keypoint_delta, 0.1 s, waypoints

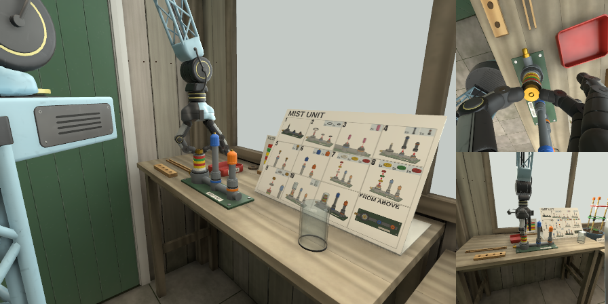R -106 194 847, 0 100 0, 95 0 32, 24, tips 0 -26 158, 30 94 176, 0 22 160, -30 98 176. Camera 312, 0 23 97, 100 1 0

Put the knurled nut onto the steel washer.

R500501499515500523488500477t500504498m500493497r500500500
